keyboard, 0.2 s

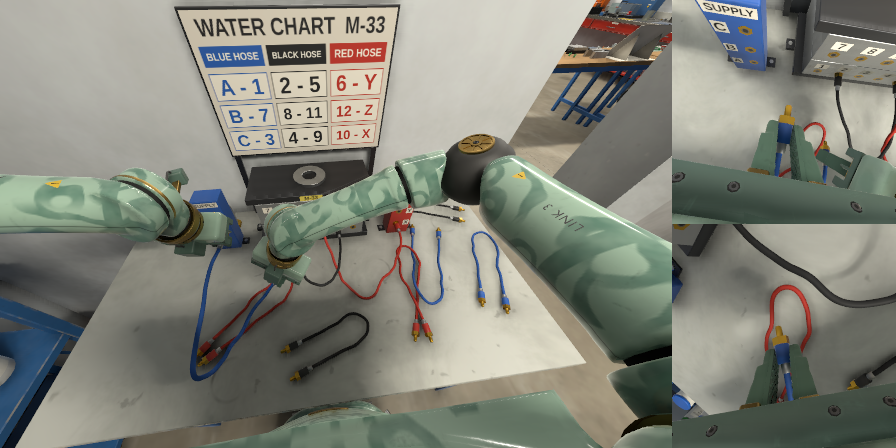R -144 489 259, -32 95 5, 90 32 -31, 14. L -245 382 292, 0 90 43, 100 -1 1, 15. Base. Camera 580, 0 75 67, 100 0 0

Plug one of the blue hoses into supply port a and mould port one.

R> a4 w27 i13 q5 l1 x14 L> a28 f44 w10 i4 q3 x15
